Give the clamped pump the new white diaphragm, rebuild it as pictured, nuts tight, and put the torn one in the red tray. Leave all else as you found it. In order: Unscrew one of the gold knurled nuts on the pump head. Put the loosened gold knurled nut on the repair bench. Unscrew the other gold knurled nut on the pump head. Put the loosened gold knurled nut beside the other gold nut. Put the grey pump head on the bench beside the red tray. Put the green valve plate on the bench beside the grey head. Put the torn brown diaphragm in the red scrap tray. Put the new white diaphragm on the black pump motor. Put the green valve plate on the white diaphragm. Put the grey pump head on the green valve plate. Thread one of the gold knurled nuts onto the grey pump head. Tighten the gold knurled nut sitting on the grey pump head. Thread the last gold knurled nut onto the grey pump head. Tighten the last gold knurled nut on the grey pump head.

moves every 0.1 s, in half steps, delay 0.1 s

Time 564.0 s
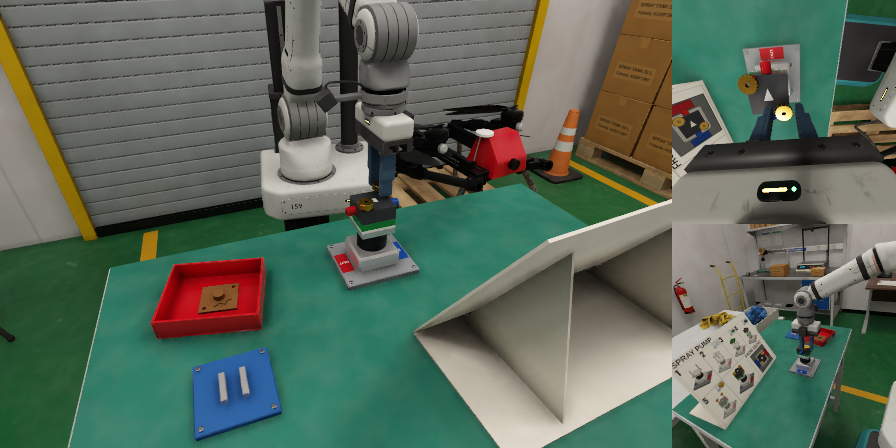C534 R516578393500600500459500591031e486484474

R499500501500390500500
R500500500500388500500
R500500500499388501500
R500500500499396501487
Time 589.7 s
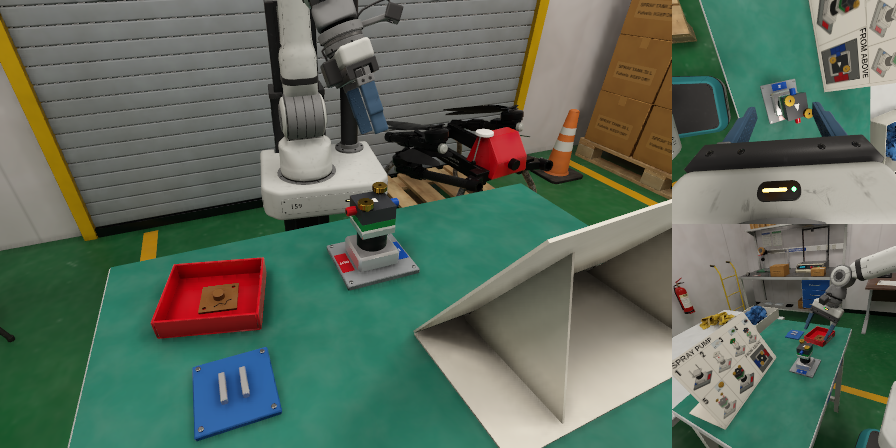C534 R513554406538587469516461409080e474481515

R491470533484500482500
R495484517493500490500
R499496504498500496500
hold
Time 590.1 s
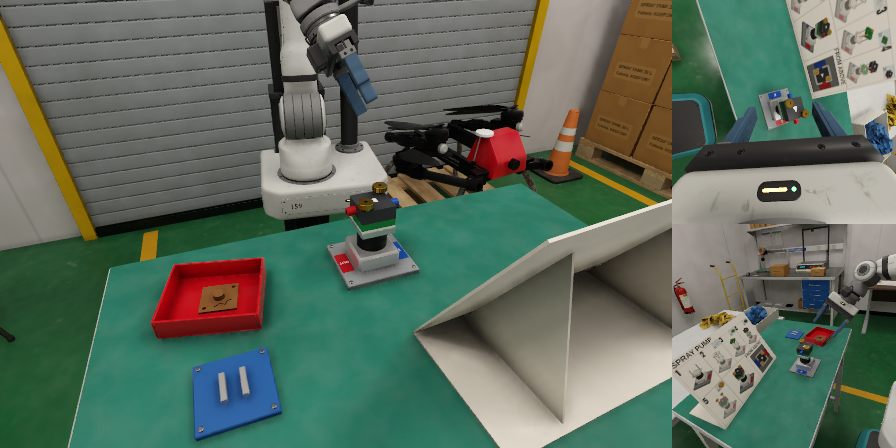C534 R512549412547579461511451414080e474483525

R500500500
hold
hold
hold
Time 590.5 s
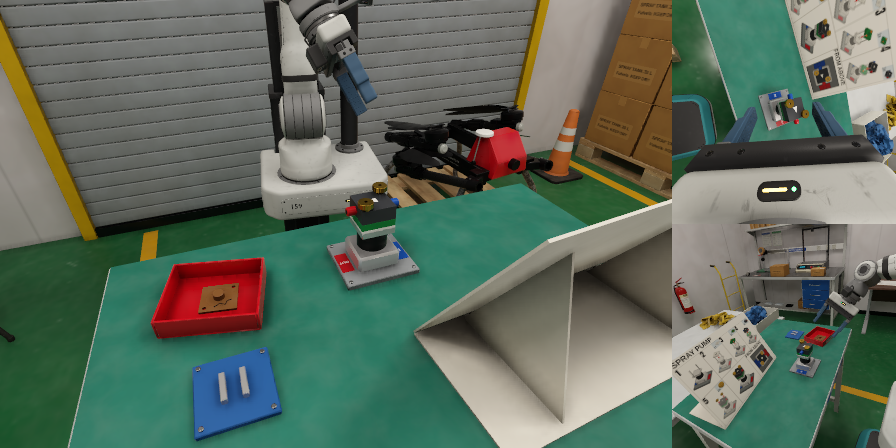C534 R512549412548579461511451413080e474483525

hold
hold
hold
hold
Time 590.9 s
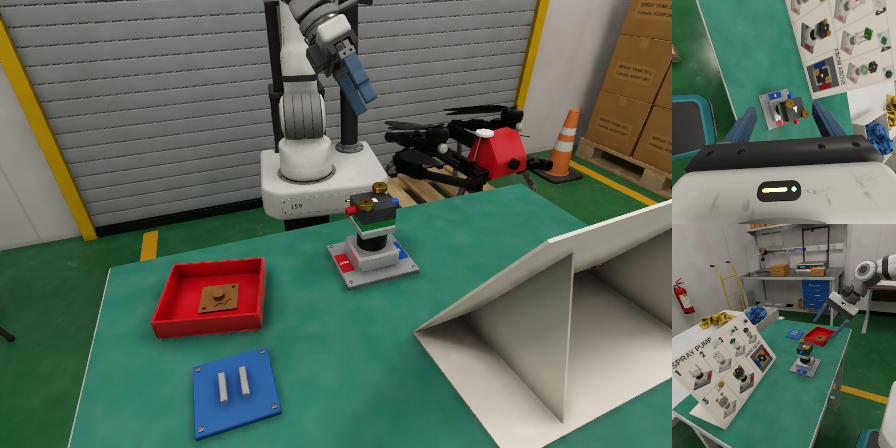C534 R512549412548579461511451413080e474483525

done
